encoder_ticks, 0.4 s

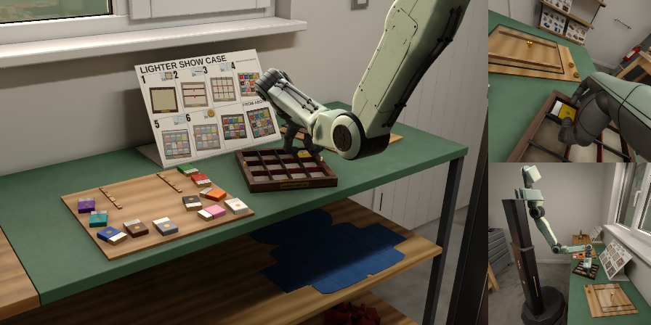R joints 55 19 82 -38 -102 106, 275 -504 26, 6 -17 -98, -97 -26 -1, 20, tips 22 28 129, 23 82 131, 8 53 76, -14 51 68. Torso joints 684. Base. Camera 339 965 629, 7 -91 -40, -100 -8 1
2669,2261,2978,1614,883,3254,20,22,28,129,23,82,131,8,53,76,-14,51,68,684,0,0,2048

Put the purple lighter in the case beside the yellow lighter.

2665,2261,3007,1610,861,3234,23,22,27,128,22,87,130,8,52,88,-14,49,78,684,0,0,2048
